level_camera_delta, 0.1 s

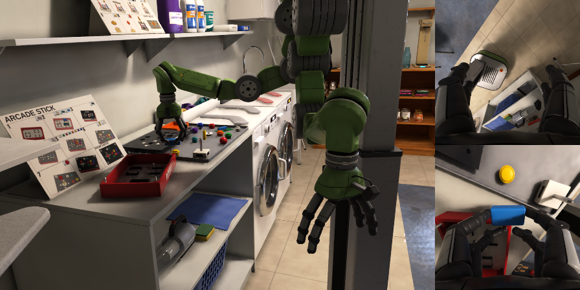R -194 381 1340, 1 100 1, 100 -1 5, 54, tips 18 -34 147, 18 36 147, -18 16 144, -18 -15 144. L 227 401 655, 0 100 0, -93 0 -36, 126, tips 18 74 147, 18 -74 147, -18 -74 147, -18 74 147. Base. Camera 477, -1 29 96, 100 5 0

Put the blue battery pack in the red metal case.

R473505476499459501485t500510498i500484497m500506501r500494501 L500500500500500500500
